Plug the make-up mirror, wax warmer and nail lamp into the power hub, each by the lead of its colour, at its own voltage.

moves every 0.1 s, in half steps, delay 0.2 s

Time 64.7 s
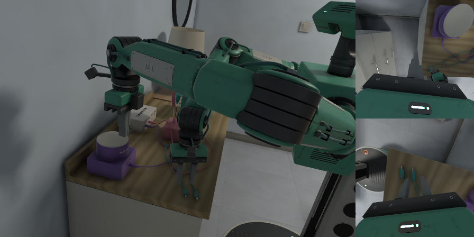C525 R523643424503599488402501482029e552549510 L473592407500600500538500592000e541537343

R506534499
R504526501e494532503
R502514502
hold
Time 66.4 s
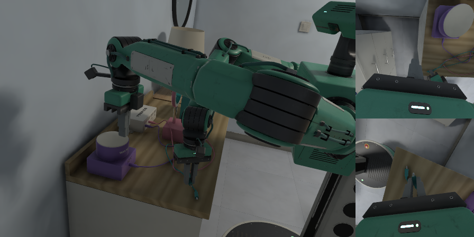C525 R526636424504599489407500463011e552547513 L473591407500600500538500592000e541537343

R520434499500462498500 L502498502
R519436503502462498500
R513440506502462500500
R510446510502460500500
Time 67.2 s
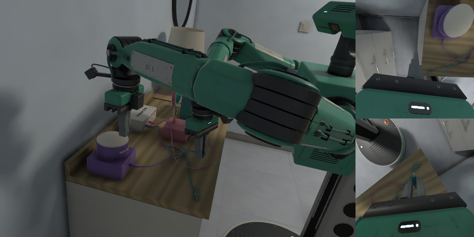C525 R530612426511599495441502419011e554539517 L473592407500600500538500592000e541537343

R489472528504462499500
R485476533504460499500
R482480536504460499500
R477484541504462501500
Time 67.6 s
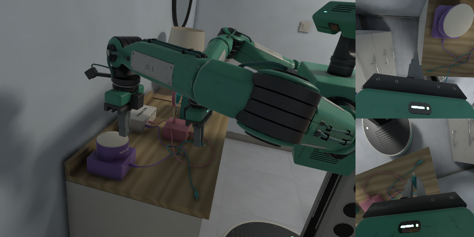C525 R528606432512599500467504406011e554539519 L473592407500600500538500592000e541537343

R475488543506462501500
R473490543506462501500
R471492544506460501500
R467494546504460501500
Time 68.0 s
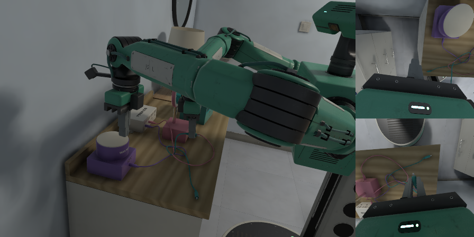C525 R523604439512599506491507401011e554539521 L473592407500600500538500592000e541537343

R467494546504462501500
R467492546505462503500
R469492546507462503500
R469494546507460503500
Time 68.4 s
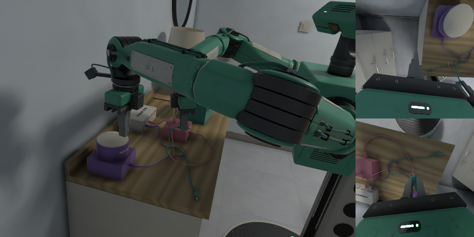C525 R514603450508599513522511403011e554540525 L473592407500600500538500592000e541537343

R467494546505460503500
R467492546503462506500
R467492546503462506500
R467492544505462505500
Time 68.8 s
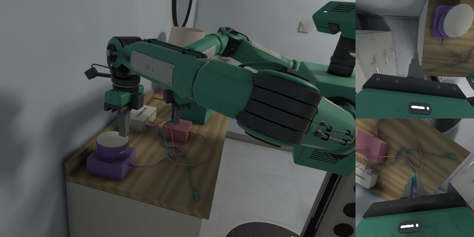C525 R507602459501598517548515414011e554539530 L473592407500600500538500592000e541537343

R467494542505460503500
R467494542503460504500
R467494544503462506500
R467492544503462506500
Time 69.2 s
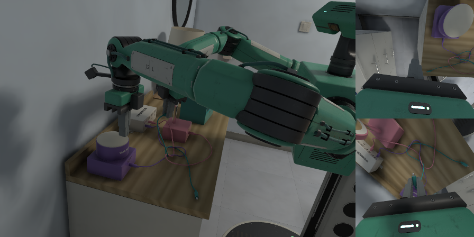C525 R499601468493598519570519431011e555539536 L473592407500600500538500592000e541537343

R469492542503460506500
R467492542501460506500
R467494542501462506500
R467492542501462506500
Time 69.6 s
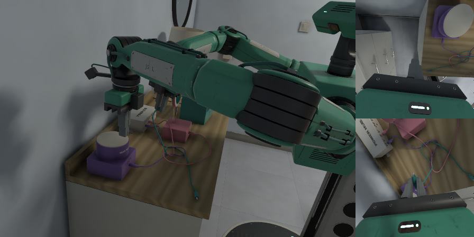C525 R493600476485597518584522451011e556539541 L473592407500600500538500592000e541537343

R469492542501460506500
R469492542501460506500
R469494542499462506500
R471494542499462504500
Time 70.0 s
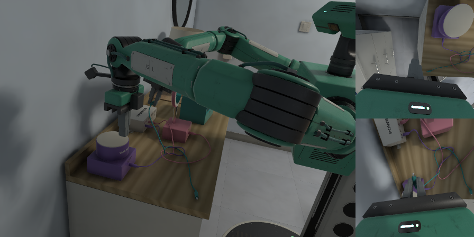C525 R484598485475596512594527481011e558541551 L473592407500600500538500592000e541537343

R471494544499460504500
R475494545499460506500
R479494546499462506500
R484492549499462506500
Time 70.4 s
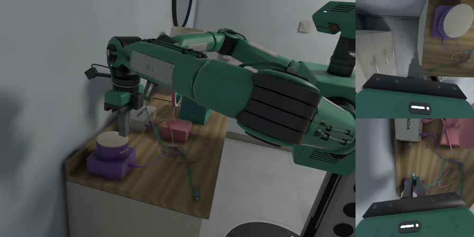C525 R478598494470595503595530508011e560544559 L473592407500600500538500592000e541537343

R489494553499462506500
R495496556499462504500
R500496559499462504500
R509494563499462506500
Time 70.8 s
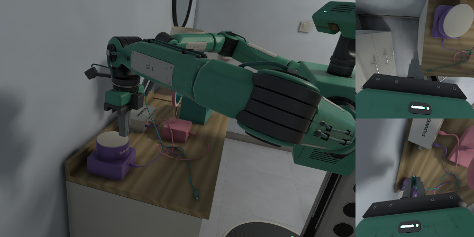C525 R475597504466594494588534533011e564547570 L473592407500600500538500592000e541537343

R516496568497462507500
R527496573497462505500
R534498577499462504500
R538496581499462506500e552520564
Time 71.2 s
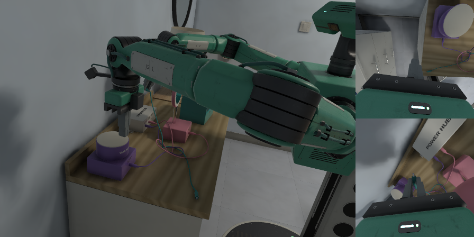C525 R477596518466592483574538555011e572552583 L473592407500600500538500592000e541537343

R540500582497462505500e553520560
R540498582497462505500
R540500580497462505500
R542508578497462505500
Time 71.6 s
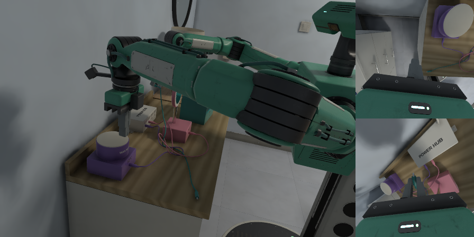C525 R485596535468591472555542573011e583556597 L473592407500600500538500592000e541537343

R541522574497462505500
R539548564496466503500
R535574549496470503500
R524596522496478503500
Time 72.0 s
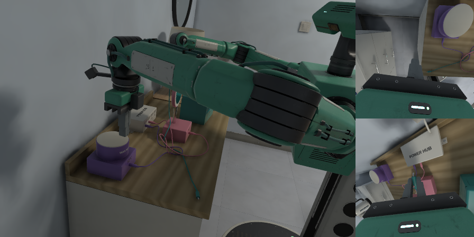C525 R493601551474589462532545583011e594564605 L473591407500600500538500592000e541537343

R514606500498488500500e505546503
R507610485500494500500
R505606479
R500598476
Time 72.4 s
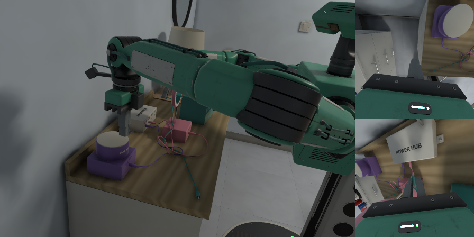C525 R496623552478588457523547585011e596574607 L473592408500600500538500592000e541537343

R496586474500498500500
R494566477
R495546481
R498524488
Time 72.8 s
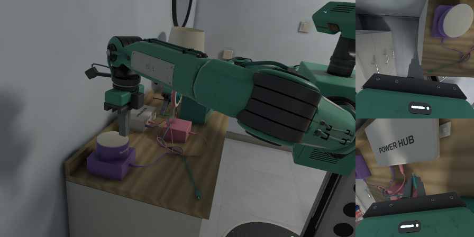C525 R495641547479588457522547586011e594583605 L473592408500600500538500592000e541537343

hold
hold
hold
hold
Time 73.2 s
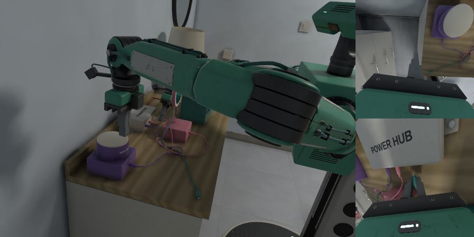C525 R495645546479588457522547586011e593584604 L473591408500600500538500592000e541537343

hold
R500496500
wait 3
R493498497
R485498496500502500500
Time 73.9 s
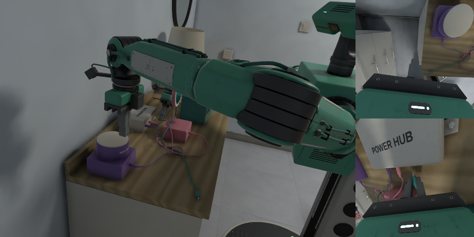C525 R494644546479588457522547586011e593584604 L473592407500600500538500592000e541537343

R482498499
R484496503
R485496505500500500500
R485498505
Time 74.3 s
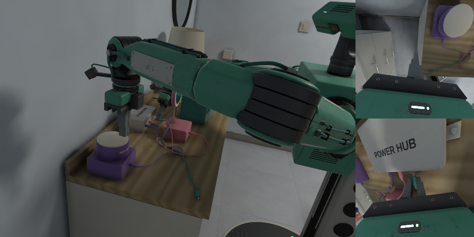C525 R491644546479588457522547585011e590584602 L473592407500600500538500592000e541537343

R487500504
R489500504
R492498503
hold
